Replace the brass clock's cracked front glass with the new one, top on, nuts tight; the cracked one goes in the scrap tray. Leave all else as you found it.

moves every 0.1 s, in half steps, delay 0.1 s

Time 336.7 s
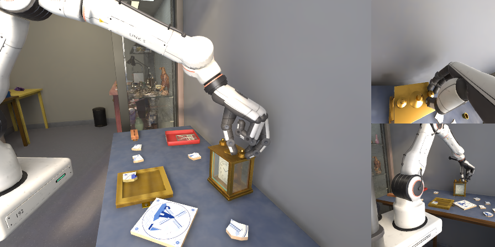C517 R540559379500600499598500480021t521545677i534587678m508588678r486561580l469559573e410461372

R497498497502456499500t500498500r500497509l500498504
R497498497502458499500m500501500r500498509l501498508
R497496497504458499500r500500504l501499506
R499498498504456501500r500500503l501500503
R499498498503456501500r500500503l501500502
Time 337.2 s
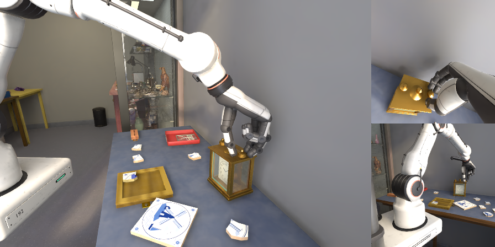C517 R540559378500600499599500516026t521543677i534590678m509590678r486557589l469556581e410461369

R500498500502456499500l500500503
R498498501504452499500r500500503
R497498499504444501500r500500502
R497498499503440501500
R497498499503436501500
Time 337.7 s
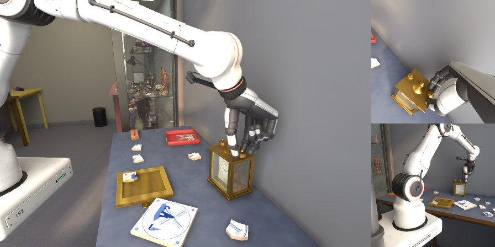C517 R540559378500600499576501565026t521543677i534590678m508590678r486557593l469556584e419467363

R498500501504442501500
R499500498503448501500
R497500499503458501500l501499501
R496502499503470503500
R496502499501484504500
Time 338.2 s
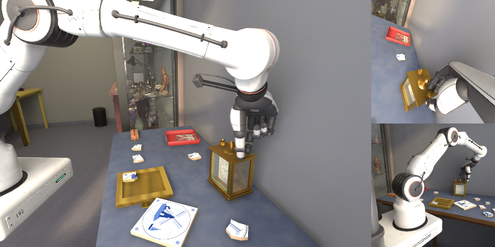C517 R541559378501600500543500590026t521543677i534590678m509590678r486557593l470555585e428477360

R498500501501494502500
R498498501
hold
Rt500502500i500498500m500497500
R497498499500502500500t500505500i500495500m500495500
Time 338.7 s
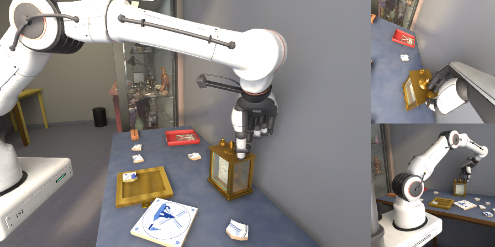C517 R541559378500600500538500592025t521543677i534589678m508590678r486557594l470555585e431481359

Ri500495500m500494500
R498498501500502500500t500505500i500495500m500494500
R498498501t500499500i500494500m500494500
R498498501500502500500t500499500m500499500
R497498499500504500500
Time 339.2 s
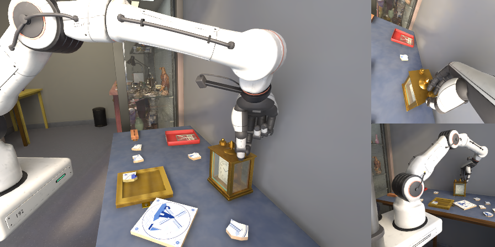C517 R541559378500600500540500592016t521545677i534582679m509583679r486557594l470555585e431480359

R497498499500512500500t501507498i499499499m500497498l500500499
R497498499500524500500t501511498i499498499m500495498r500500496l501501496
R496498499500540500500
R497496499499552498500t501510498i499496499m500494498r500500496l501501496
R496498501499558498500t501510497i499495498r500500496l501501496
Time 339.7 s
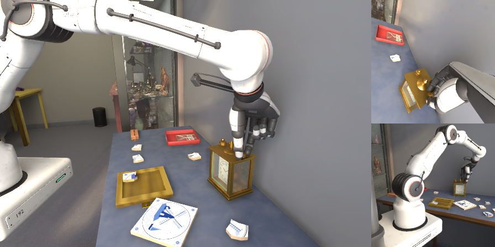C517 R540559378499600501565500576014t521548677i534582678m509583679r486557590l470556581e424472361

R496498501497562499500t501510497m500493497r500500496
R497498499497562499500r500501496l500501497
R496498499497556499500r500501496l500501497
R496498499497550499500r500501496l500501497
R496498501497546499500
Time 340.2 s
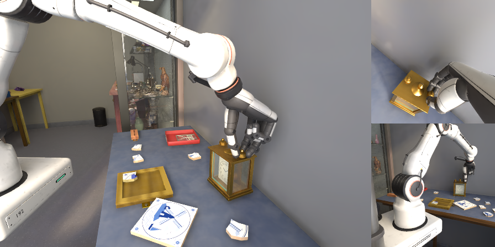C517 R540559378499600501593501536014t521548677i534582678m509584679r486558584l470558576e414464365

R496498501497544499500r499501497l500501497
R496498501497542499500
R497498499497542499500
R498498501498540501500r500502499l500501499
R496498501496542501500
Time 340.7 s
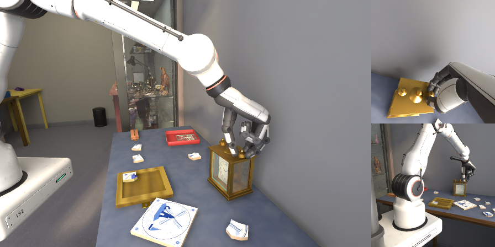C517 R540559379500600502600500492014t521548677i534582678m509584679r486559580l469559573e410460370

R496498501496546501500
R497498499497546499500r499502499
R497498499497540499500
R498496501496530501500
R499496498496516501500
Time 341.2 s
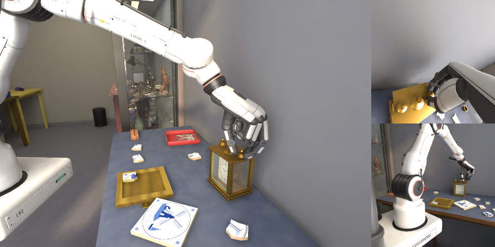C517 R540559379501600501590500457014t521548677i534582678m509584679r485561579l469560572e410461374

R497498499
Rt501508498i499496499
R497498499500500500500t501507498i499497499m499494497
Rt500505498i499498499m500495498
R497496499t500502500i500499500m500498500
